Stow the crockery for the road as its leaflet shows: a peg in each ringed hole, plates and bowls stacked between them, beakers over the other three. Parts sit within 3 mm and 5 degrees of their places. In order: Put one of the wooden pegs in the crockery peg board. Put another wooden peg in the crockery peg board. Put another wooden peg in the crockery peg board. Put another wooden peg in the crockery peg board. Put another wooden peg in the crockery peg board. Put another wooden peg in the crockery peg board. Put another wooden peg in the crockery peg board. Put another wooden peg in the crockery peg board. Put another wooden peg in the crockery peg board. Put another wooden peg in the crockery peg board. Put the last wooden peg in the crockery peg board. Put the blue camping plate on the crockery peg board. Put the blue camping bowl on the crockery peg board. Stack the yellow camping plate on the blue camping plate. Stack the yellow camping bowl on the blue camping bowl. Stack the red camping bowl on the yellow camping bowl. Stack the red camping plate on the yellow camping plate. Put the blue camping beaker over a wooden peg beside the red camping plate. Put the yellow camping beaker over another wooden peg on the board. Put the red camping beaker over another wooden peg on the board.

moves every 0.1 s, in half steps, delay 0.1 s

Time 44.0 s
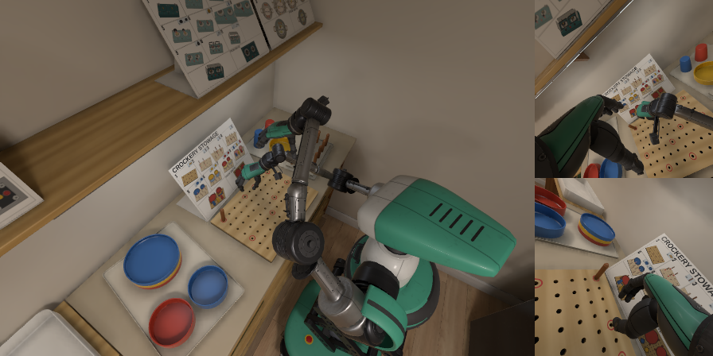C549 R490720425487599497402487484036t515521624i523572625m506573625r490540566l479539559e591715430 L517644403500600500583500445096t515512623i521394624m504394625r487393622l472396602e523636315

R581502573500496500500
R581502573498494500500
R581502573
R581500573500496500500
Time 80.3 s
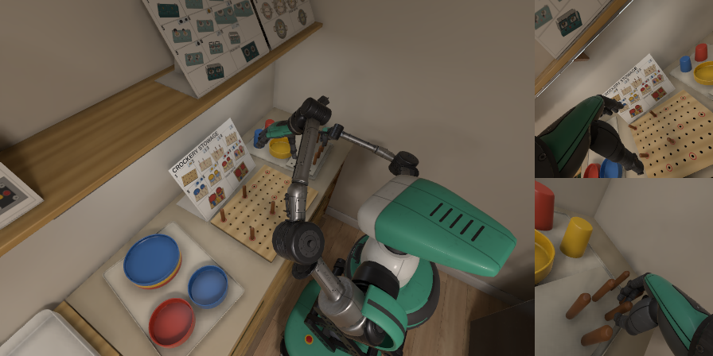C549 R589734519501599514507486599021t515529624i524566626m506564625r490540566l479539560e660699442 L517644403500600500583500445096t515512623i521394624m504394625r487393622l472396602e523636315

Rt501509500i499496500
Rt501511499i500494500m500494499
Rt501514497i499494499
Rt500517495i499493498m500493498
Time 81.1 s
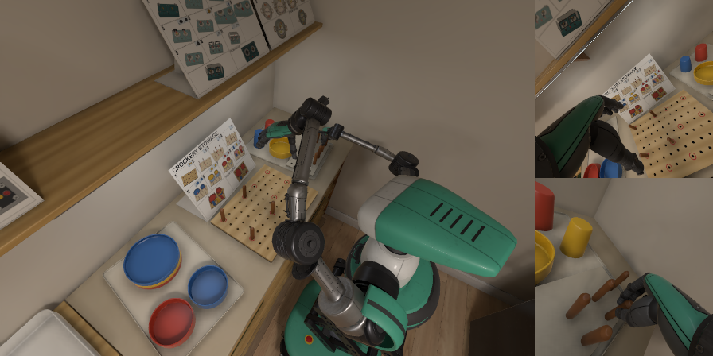C549 R589734518501599514507486599007t516539625i522558625m503563627r490540566l479539560e660699442 L517644403500600500583500445096t515512623i521394624m504394625r487393622l472396602e523636315

hold
R506486499
R510470500
R510458500
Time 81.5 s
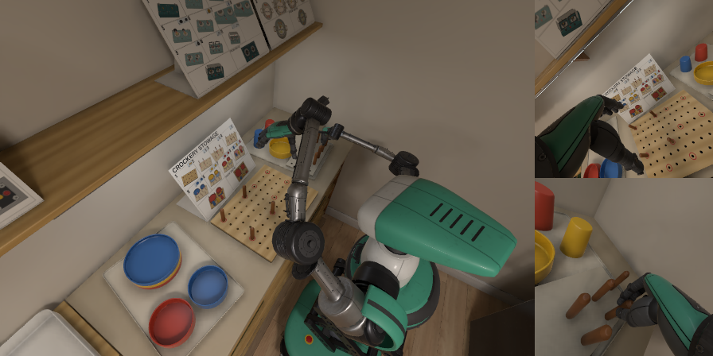C549 R589733518501599514507486599006t515539625i521557625m502564627r490540566l479539560e660698442 L517644403500600500583500445096t515512623i521394624m504394625r487393622l472396602e523636315

R502452499
R489434493
R479418487
R468404480500498500500
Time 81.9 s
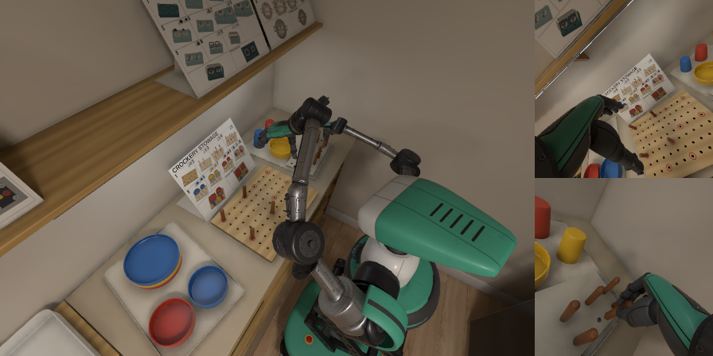C549 R590723518501599514507486599006t515540625i521557625m502564627r490540566l479539560e659696442 L517644403500600500583500445096t515512623i521394624m504394625r487393622l472396602e523636315

R461400474500496498500
R444420460500490498500
R425450445500484500500
R414486438500478500500
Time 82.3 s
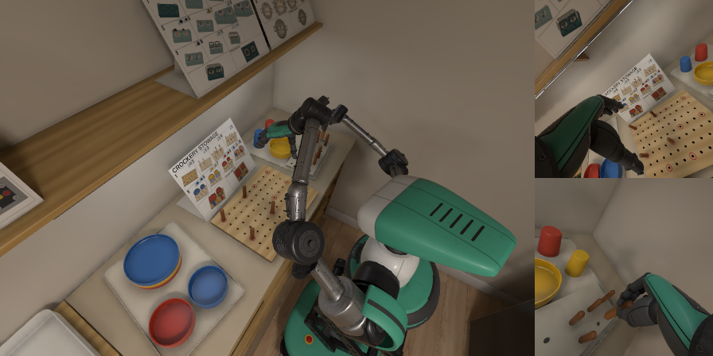C549 R582704512501599514504486599005t514540625i521555625m502565627r490540566l479539560e648699446 L517644403500600500583500445096t515512623i521394624m504394625r487393622l472396602e523636315

R411512435500476500500
R411526435500474500500
R411528435500474500500
R411528435500474500500
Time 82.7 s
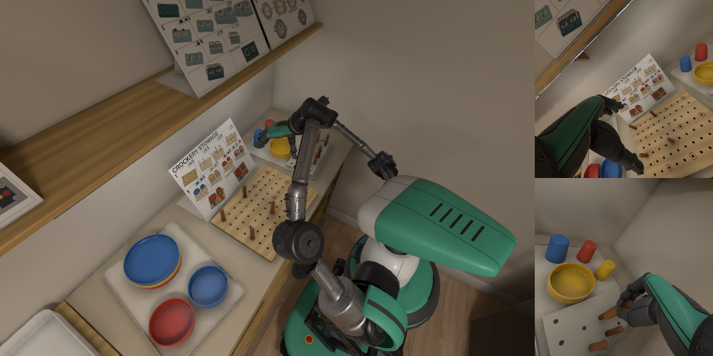C549 R563704499499599514487486598004t514540625i521554624m502565627r490540566l479539560e637704446 L517644403500600500583500445096t515512623i521394624m504394625r487393622l472396602e523636315

R411528433500474502500e458520496
R411528435500474502500e456518496
R411528435500474502500e450518492
R411528435502474500500
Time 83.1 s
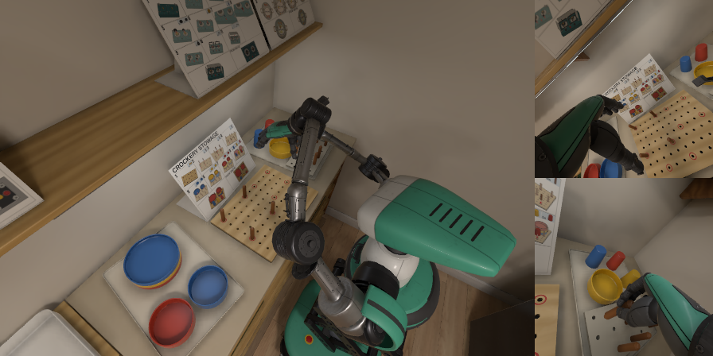C549 R545711485496599514469486594004t514540625i521554624m502565627r490540566l479539560e628708446 L517644403500600500583500445096t515512623i521394624m504394625r487393622l472396602e523636315

R411526435502476500500
R411528433500476502500
R411528433500474502500
R413528436500474502500
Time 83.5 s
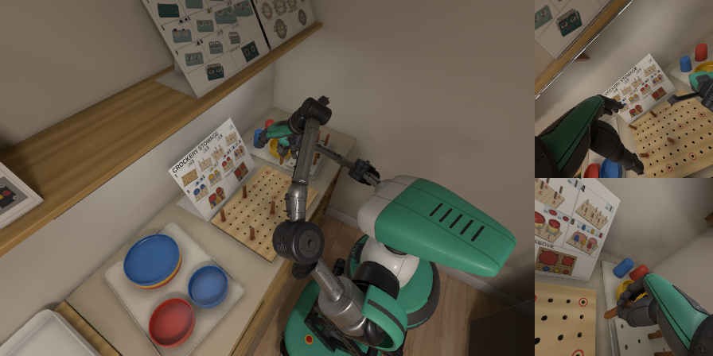C549 R525717471493599513453485587004t514540625i521554624m502565627r490540566l479539560e616712442 L517644403500600500583500445096t515512623i521394624m504394625r487393622l472396602e523636315

R413528436501474502500
R411528435501474502500e445506479
R412528438502476500500e446502477
R426530447500480500500
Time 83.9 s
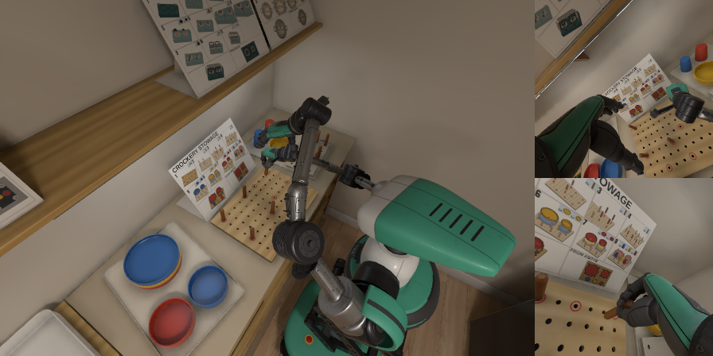C549 R506723458491599512437485576004t514540625i521554624m502565627r490540566l479539560e604715438 L517644403500600500583500445096t515512623i521394624m504394625r487393622l472396602e523636315

R446528460500484502500
R472520479
R492508492500496502500
hold
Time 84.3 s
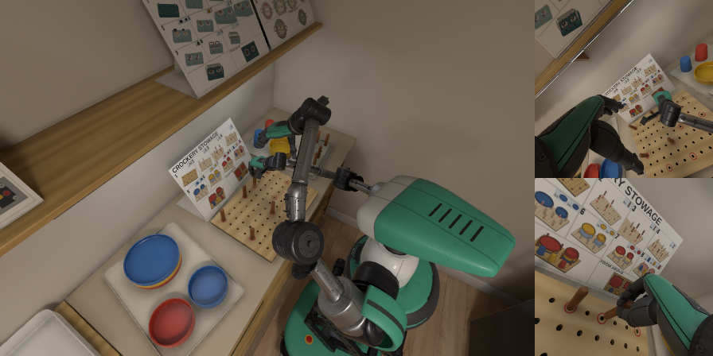C549 R494729449489599511429485569004t514540625i521554624m502565627r490540566l479539560e596716433 L517644403500600500583500445096t515512623i521394624m504394625r487393622l472396602e523636315

hold
R499502494507500496500
R499506487514500491500
R499508487
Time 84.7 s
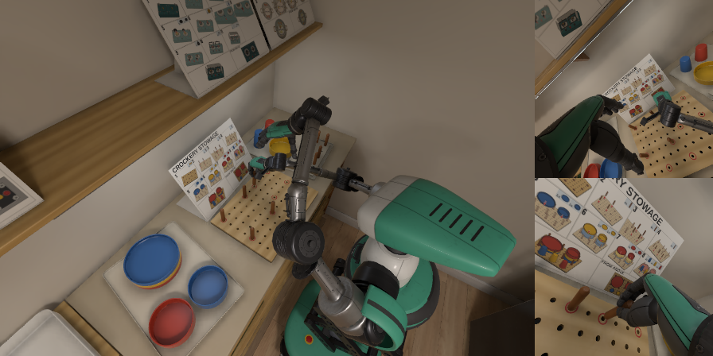C549 R494729449490599512428484568004t514540625i521554624m502565627r490540566l479539560e596716433 L517644404500600500583500445096t515512623i521394624m504394625r487393622l472396602e523636315

R499508494
R500512500
R502514500
R500516500
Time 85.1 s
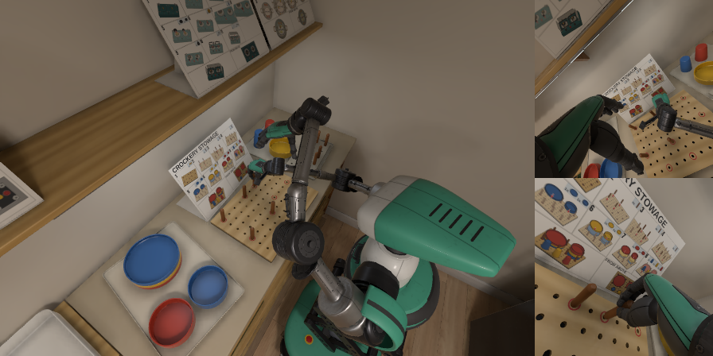C549 R494731447493598517428483567004t514540625i521554624m502565627r490540566l479539560e595716432 L517644403500600500583500445096t515512623i521394624m504394625r487393622l472396602e523636315

R500514500
R500510500
hold
hold
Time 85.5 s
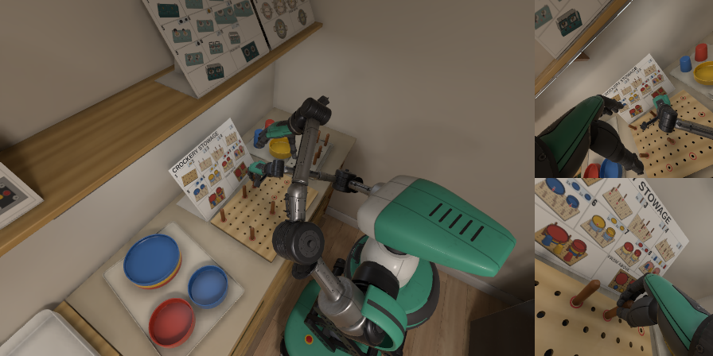C549 R494734447493598517428483567004t514541625i521554624m502565627r490540566l479539560e596718432 L517644403500600500583500445096t515512623i521394624m504394625r487393622l472396602e523636315

R500498500t499502499i500498499m501495498
Rt500499500i500501500m500499500
R500498500m500501500
Rt501500500i500503501m500502500
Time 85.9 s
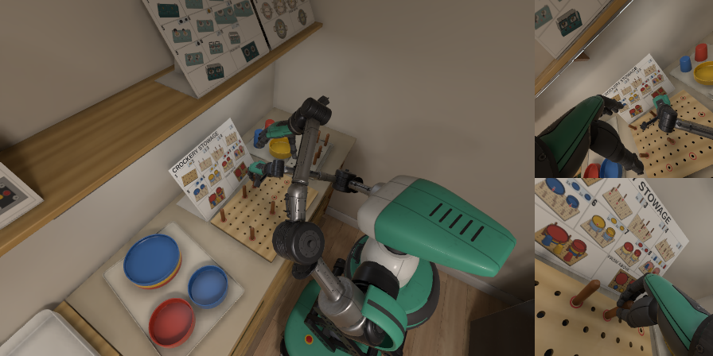C549 R494734447493598517428483567006t514539625i521553624m502566627r490540566l479539560e596718432 L517644403500600500583500445096t515512623i521394624m504394625r487393622l472396602e523636315

Rt500499500i500503501m500502500
R500492500t500498499i500503500m499502499
R502460500t500489500i500510501m501506499
R509426506500502500500t500484500i501516501m502510499
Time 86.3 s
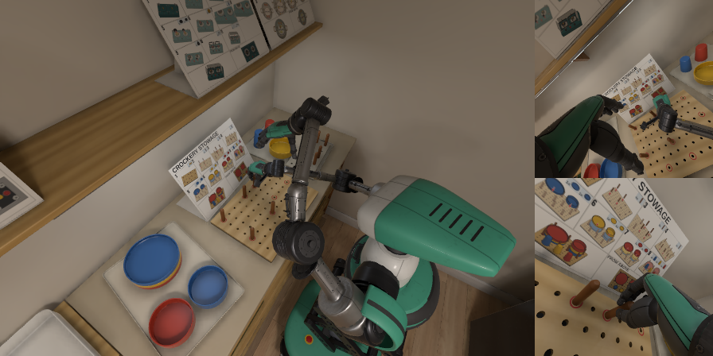C549 R494734447493598517428483567010t514538625i521557625m502568627r490540566l479539560e596717432 L517644403500600500583500445096t515512623i521394624m504394625r487393622l472396602e523636315

R533430524500506500500i502513501m503507499
R559454547500510500500m503502499e538482530
R578480562498514500500t501497500m502497499
R584492570498516501500m502496500
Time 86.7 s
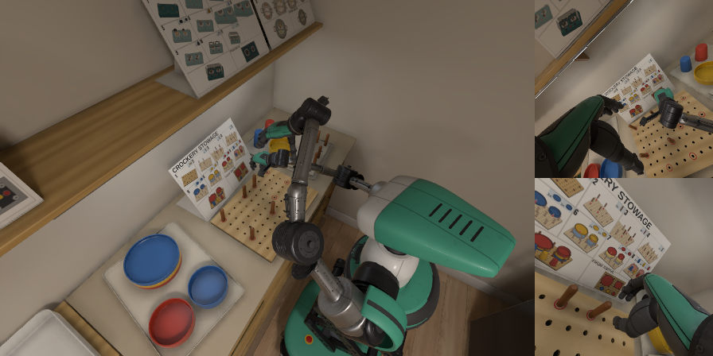C549 R501721452493598517431483570036t514523625i523571626m505576626r490540566l479539560e598713436 L517644403500600500583500445096t515512623i521394624m504394625r487393622l472396602e523636315

R586502570498516501500m501497500
R586500570498516500500
R586500568498518500500
R586500568498518500500
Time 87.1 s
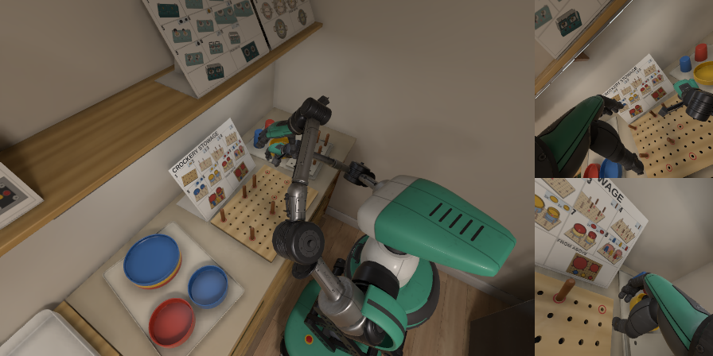C549 R518720467494598517439483578036t515522625i523572626m506573626r490540566l479539560e613714441 L517644404500600500583500445096t515512623i521394624m504394625r487393622l472396602e523636315

R586500570498518501500e575486514
R586500572498518501500
R586500570500516500500
R586502568498516500500
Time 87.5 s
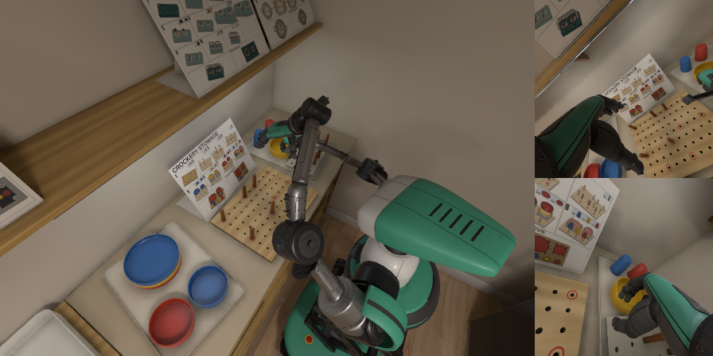C549 R537720482495599516450483585036t515522625i523572626m506573626r490540566l479539560e629711444 L517644403500600500583500445096t515512623i521394624m504394625r487393622l472396602e523636315

R586500568498518501500
R586500570498518501500
R586500570500518500500
R588500571500518500500e561462496
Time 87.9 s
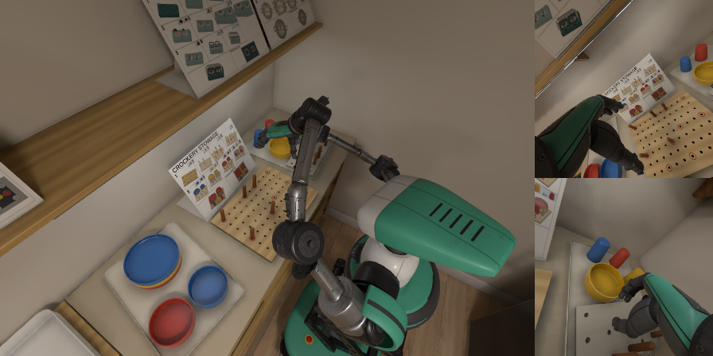C549 R555720496496599515461484591036t515522625i523572626m506573626r490540566l479539560e643707445 L517644403500600500583500445096t515512623i521394624m504394625r487393622l472396602e523636315

R588500569498518501500
R588498569498516501500
R586500568500516502500
R588500569500518500500
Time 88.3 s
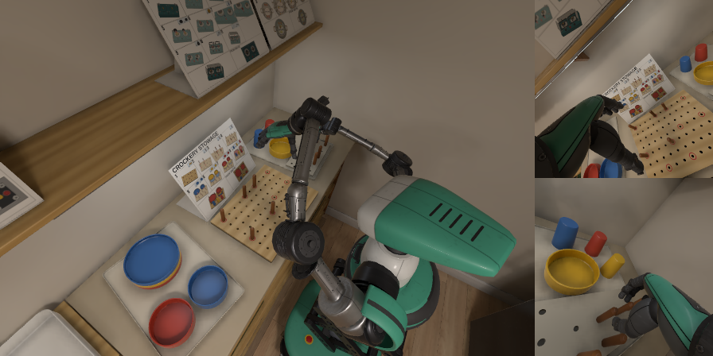C549 R573720511497599515472485595036t515522625i523572626m506573626r490540566l479539560e655699444 L517644403500600500583500445096t515512623i521394624m504394625r487393622l472396602e523636315

R588500569500518500500
R585502568498518501500
R571508556500514502500
R552516541500510500500
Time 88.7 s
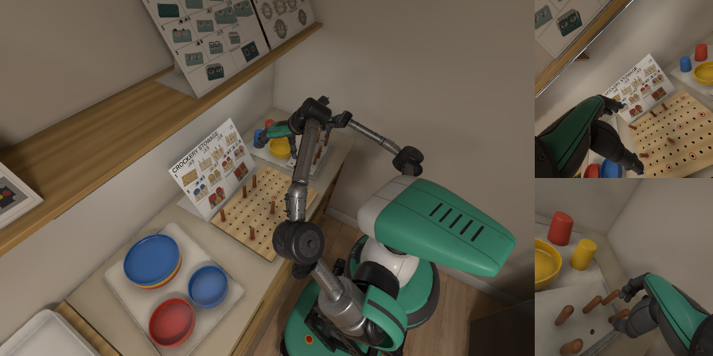C549 R591720526498599514485486598036t515522625i523572626m506573626r490540566l479539560e661691442 L517644403500600500583500445096t515512623i521394624m504394625r487393622l472396602e523636315

R528512521500506500500
R509506506
hold
hold
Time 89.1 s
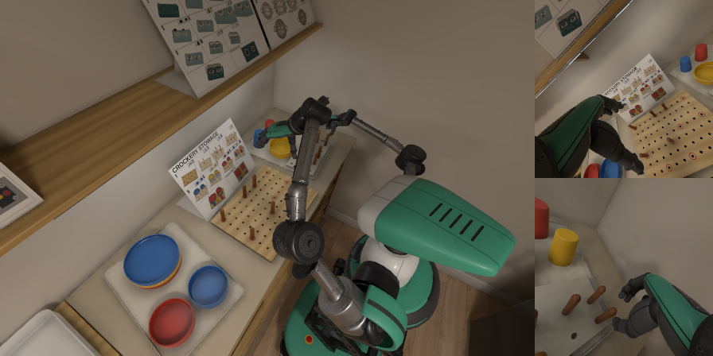C549 R598723532498599514489486598036t515522625i523572626m506573626r490540566l479539560e663689442 L517644404500600500583500445096t515512623i521394624m504394625r487393622l472396602e523636315

hold
R498528500t500504500i501496500m500496500
R494554499t500506500i501494500m500494500
R494558499t500506500i500494500m500494500
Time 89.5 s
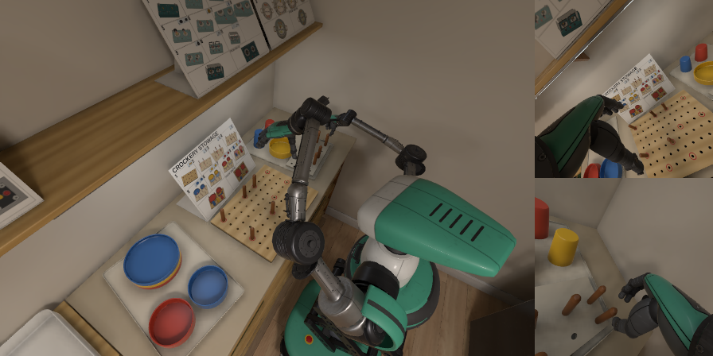C549 R598725531498599514489486598034t515522625i523571626m506572626r490540566l479539560e663689442 L517644403500600500583500445096t515512623i521394624m504394625r487393622l472396602e523636315

R498540500t500503499i500498499m500498499
R500520500t500510498i499495499m500495498r500500498l500500498
Rt500503499i500498499m500498499r500500499l500500499
R500500498t500507498i499495499m500495499r500500498l500500499
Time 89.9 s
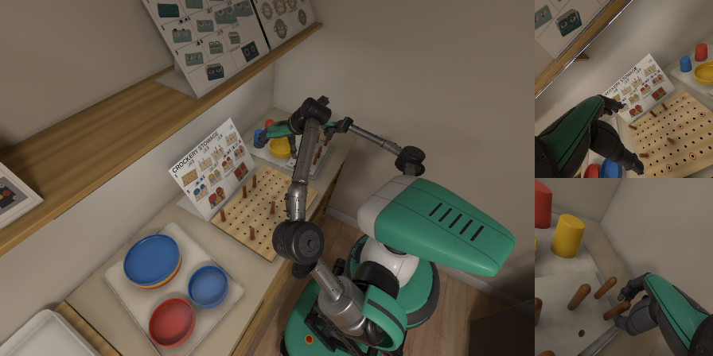C549 R597734531498599514489486598022t515529624i524565625m506566625r490540566l479539559e663691441 L517644404500600500583500445096t515512623i521394624m504394625r487393622l472396602e523636315

Rt501511497i499494499m500494499r500500497l501500497
R500500500t500496501i500502501m500501501r500500501l500500501
Rt499494502m500503501
Rt499492502i501504501r500500502l500500502
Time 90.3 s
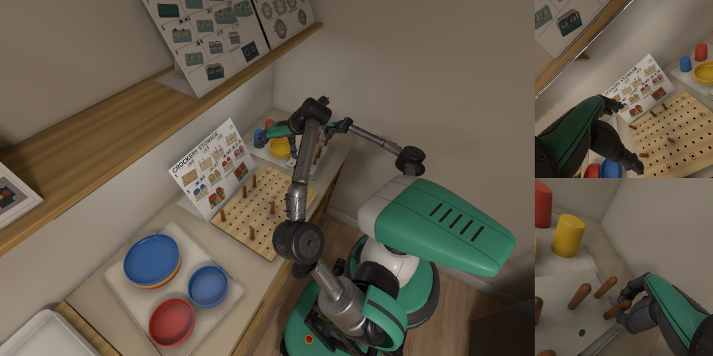C549 R597734531498599514489486598013t516534623i523562625m506562625r490540563l479539557e663691441 L517644403500600500583500445096t515512623i521394624m504394625r487393622l472396602e523636315

Rt500496501r500500501
Rt501508500i498496500m498496501
Rt501510499i498496500m498494499
Rt501511499i498496500m498494499
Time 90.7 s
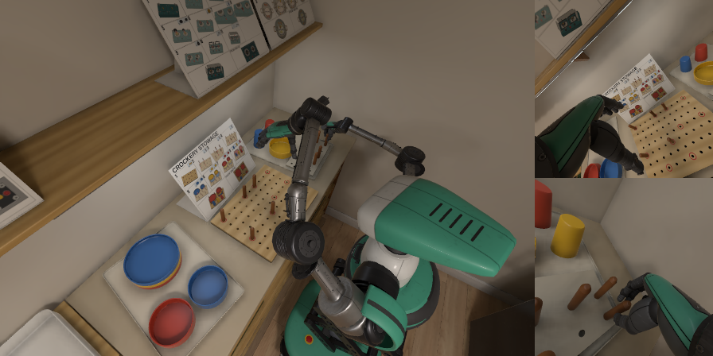C549 R597734531498599514489486598017t515532625i523563626m505563626r490540566l479539559e663691441 L517644403500600500583500445096t515512623i521394624m504394625r487393622l472396602e523636315

Rt501512498i499494499m499493497
Rt501513497m499492497
Ri499493499
Rm500492497
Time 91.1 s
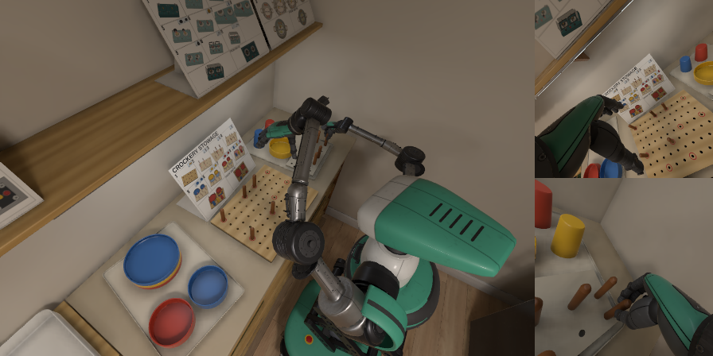C549 R597734531498599514489486598010t516536625i522562626m503559625r490540566l479539559e663691441 L517644403500600500583500445096t515512623i521394624m504394625r487393622l472396602e523636315

Rt500511497m501493497
Rm501494497
Ri500494498
hold
hold
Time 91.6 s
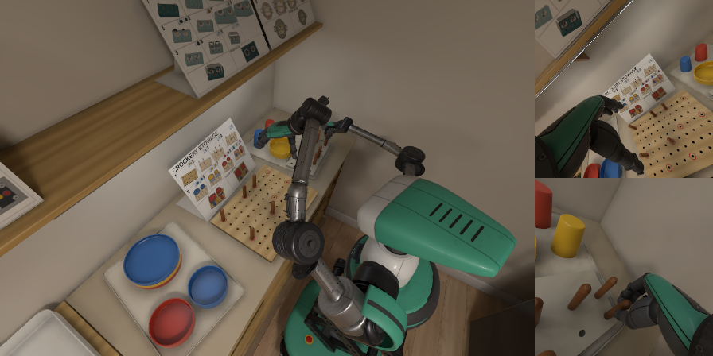C549 R597734531498599514489486598009t517536625i522562627m503558625r490540566l479539559e663691441 L517644403500600500583500445096t515512623i521394624m504394625r487393622l472396602e523636315

R500484500
R500470500
R500458500
R499452498
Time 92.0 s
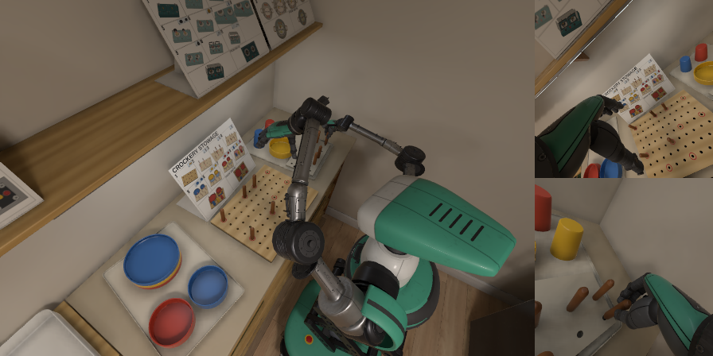C549 R597730531498599514489486598009t517536625i522561626m503558624r490540566l479539559e663690442 L517644404500600500583500445096t515512623i521394624m504394625r487393622l472396602e523636315

R489436493
R479418487
R468404480500498498500
R459400474500496498500
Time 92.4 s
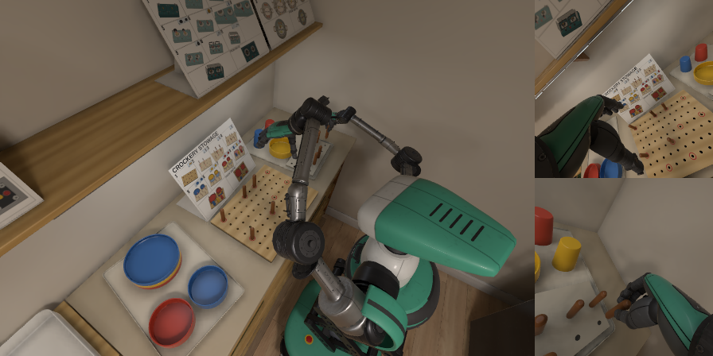C549 R595715530498599514490486598009t517536625i522561626m503558624r490540566l479539559e660693443 L517644404500600500583500445096t515512623i521394624m504394625r487393622l472396602e523636315

R439418463500494500500
R423448451500490500500
R411486442500484498500
R408512439500482498500
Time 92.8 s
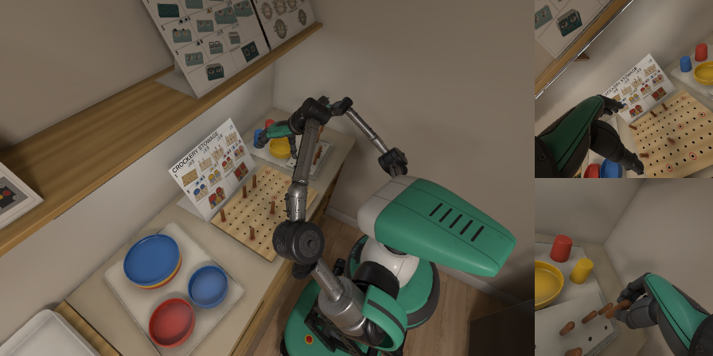C549 R581701521498599514484486598009t517536625i522561626m503558624r490540566l479539559e648697446 L517644403500600500583500445096t515512623i521394624m504394625r487393622l472396602e523636315

R408526437500482500500e468520503
R408528437501482502500
R408528439501482502500
R408528439500482500500
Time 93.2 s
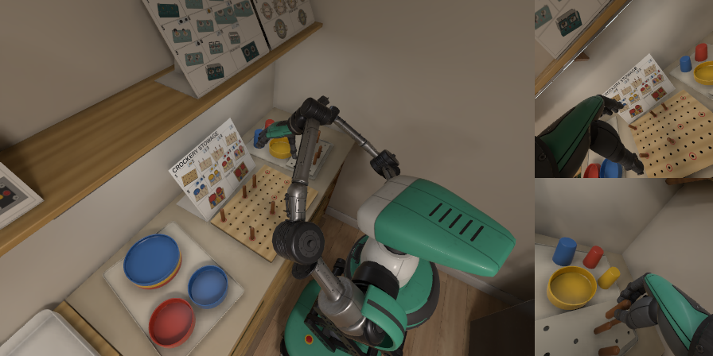C549 R562707508496599515471485595009t517536625i522561626m503558624r490540566l479539559e641702447 L517644404500600500583500445096t515512623i521394624m504394625r487393622l472396602e523636315

R408526437500482500500
R406526436500480502500
R408528439500480502500
R408528439500482500500
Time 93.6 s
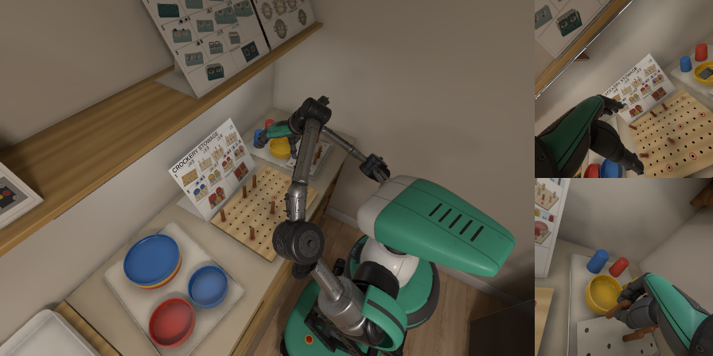C549 R542713495494599514459485590009t517536625i522561626m503558624r490540566l479539559e630707446 L517644403500600500583500445096t515512623i521394624m504394625r487393622l472396602e523636315

R408526439502482500500
R408528437502482500500e444512486
R410528437500482500500
R414530440500484502500
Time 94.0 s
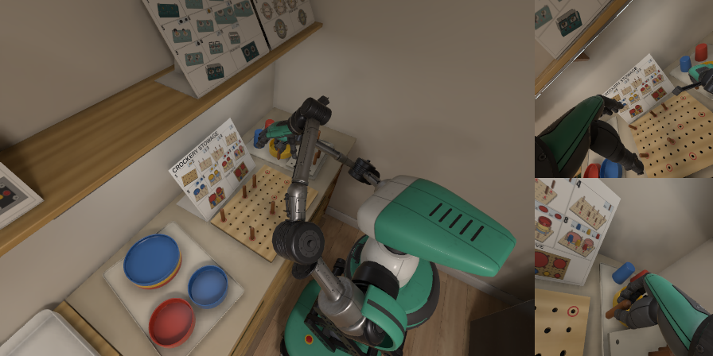C549 R523719482493599513447485584009t517536625i522561626m503558624r490540566l479539559e617711443 L517644403500600500583500445096t515512623i521394624m504394625r487393622l472396602e523636315

R437544456501488502500
R463554475
R486540490500498500500
hold
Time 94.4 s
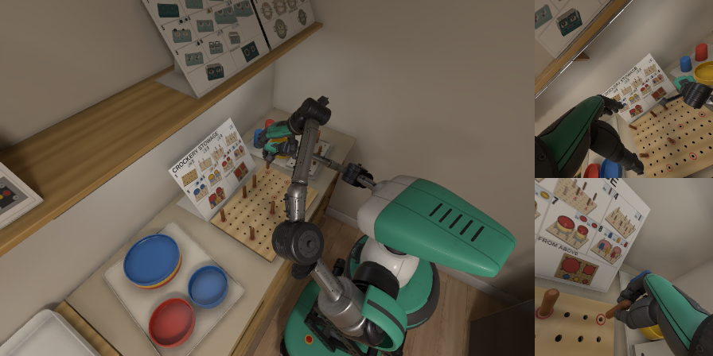C549 R511728474491599513442484580009t517536625i522561626m503558624r490540566l479539559e609715440 L517644403500600500583500445096t515512623i521394624m504394625r487393622l472396602e523636315

hold
hold
R502500500493500502500
R503502503489500503500
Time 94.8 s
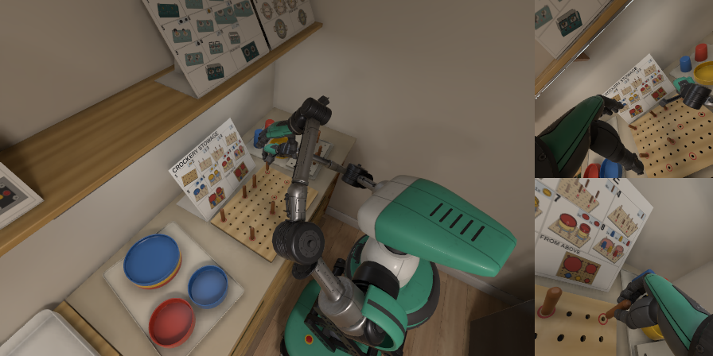C549 R511729474491599512441485580009t517536625i522561626m503558624r490540566l479539559e609715439 L517644403500600500583500445096t515512623i521394624m504394625r487393622l472396602e523636315

R503504503487500501500
R504502501489500502500
R502500500494500501500
hold
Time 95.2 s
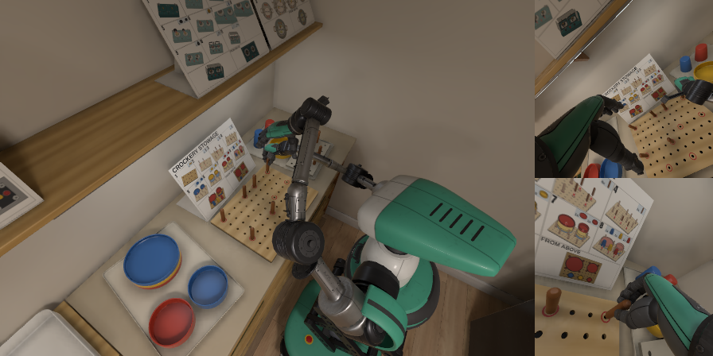C549 R511730474490599504442491581009t517536625i522561626m503558624r490540566l479539559e609715439 L517644404500600500583500445096t515512623i521394624m504394625r487393622l472396602e523636315

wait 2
R498500500
R498504500
R500510500
R500516500
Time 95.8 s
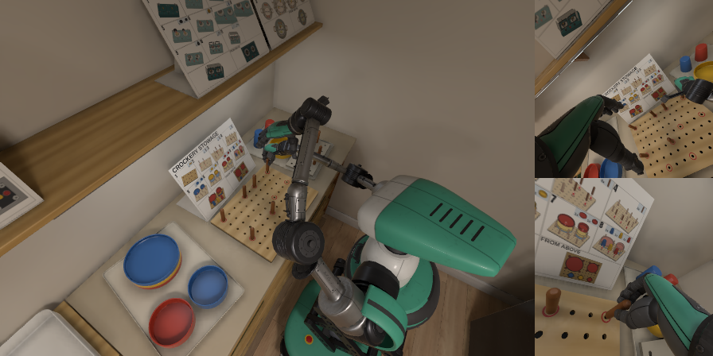C549 R511730474490599504442491581009t517536625i522561626m503558624r490540566l479539559e609715439 L517644403500600500583500445096t515512623i521394624m504394625r487393622l472396602e523636315

R500516500
R500516500
hold
hold
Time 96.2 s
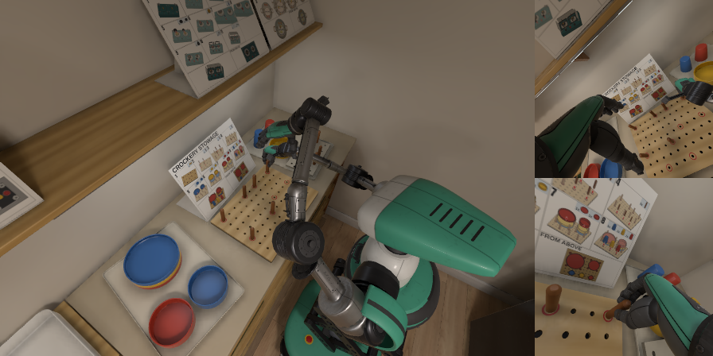C549 R511734474490599504442491581009t517536625i522561626m503558624r490540566l479539559e609717439 L517644403500600500583500445096t515512623i521394624m504394625r487393622l472396602e523636315

hold
Rt500506499i500497500m500497499
R500498500t500501500i500499500m500499500
Rt500499500i500501500m500501500
Rt500499500i499502500m500502500
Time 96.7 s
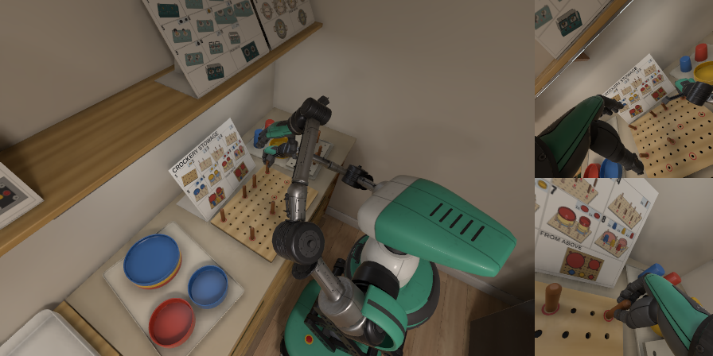C549 R511734474490599504442491581010t517535626i522562627m502558624r490540566l479539559e609717439 L517644403500600500583500445096t515512623i521394624m504394625r487393622l472396602e523636315

Rt500498500i499503500m500503500
R500492498t500497500i499503500m500503500
R502460500t499490499i501507499m501509500
R509428506t499488499i501509499m502514501
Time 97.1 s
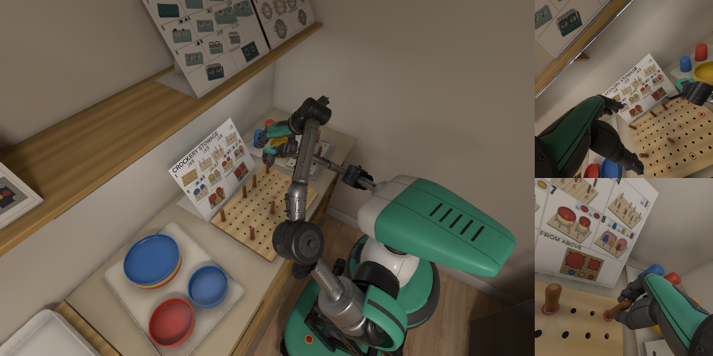C549 R511733474490599504442491581016t517533626i521565627m502561625r490540566l479539559e609717439 L517644403500600500583500445096t515512623i521394624m504394625r487393622l472396602e523636315

R534430523500498500500t499491499i502506499m503511501
R560454541500496498500m503504500e544476523
R577478558502496499500m502499500
R585492564502494500500t499500500
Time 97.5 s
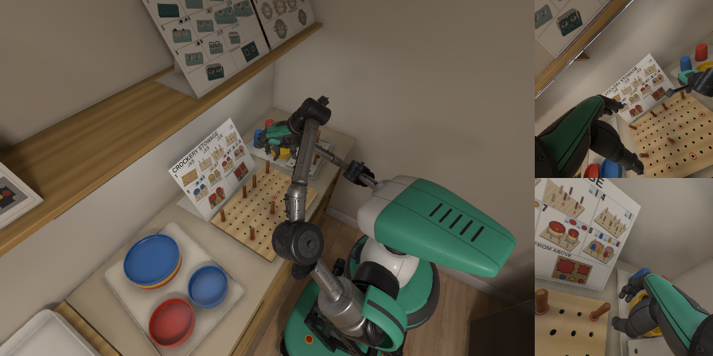C549 R517721478490599504441491580036t516522625i523572626m505573625r490540566l479539559e612712442 L517644403500600500583500445096t515512623i521394624m504394625r487393622l472396602e523636315

R589502565502494500500
R587502564502494500500
R587500564502494499500
R587500564502494499500
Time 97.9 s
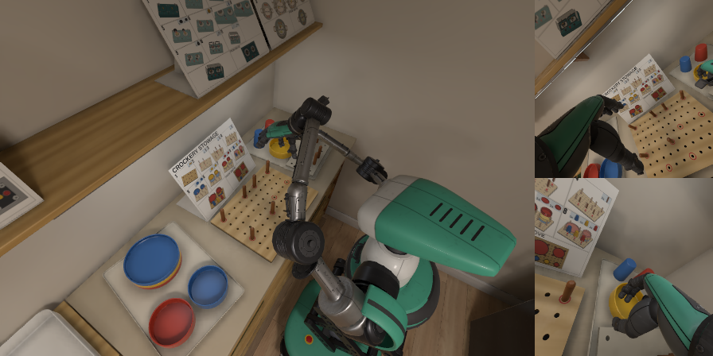C549 R536720492490599506437489577036t515522625i523572626m506572625r490540566l479539559e629710445 L517644404500600500583500445096t515512623i521394624m504394625r487393622l472396602e523636315

R589500565502494500500
R589502565502494500500
R587500564504494499500
R587502564504494499500e555472495
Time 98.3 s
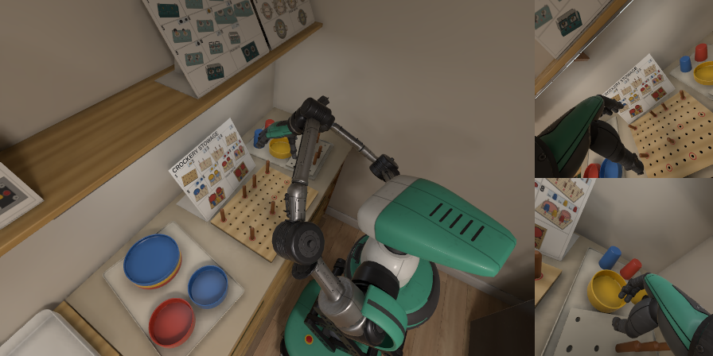C549 R554720506490599507433488574035t515522625i523572626m506572625r490540566l479539559e643706445 L517644403500600500583500445096t515512623i521394624m504394625r487393622l472396602e523636315

R587500564502494500500e548468495
R586502562502494500500
R572510552502496500500
R553518537502496499500
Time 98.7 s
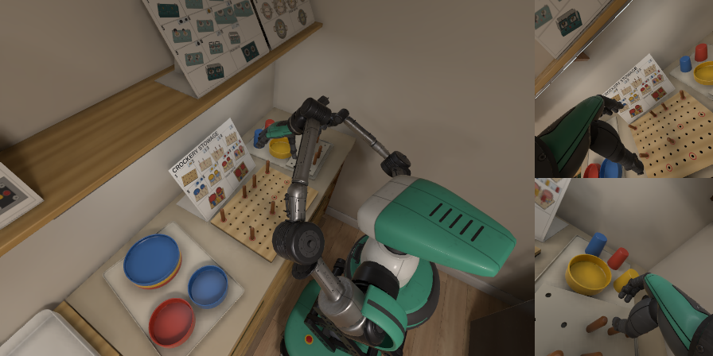C549 R572720519490599509430487570035t515522625i523572626m506572625r490540566l479539559e653700444 L517644403500600500583500445096t515512623i521394624m504394625r487393622l472396602e523636315

R528512519
R509504506
hold
hold
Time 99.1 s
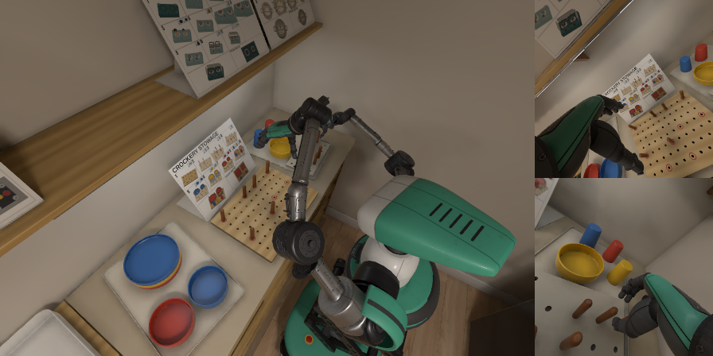C549 R579723525490599510428486568035t515522625i523572626m506572625r490540566l479539559e656699443 L517644404500600500583500445096t515512623i521394624m504394625r487393622l472396602e523636315

R499528498t500505500i500497500m500497500
R497554497t500507500i500495500m500495500
R497556497i500495500m500495500
R498540500t500502500m500498500
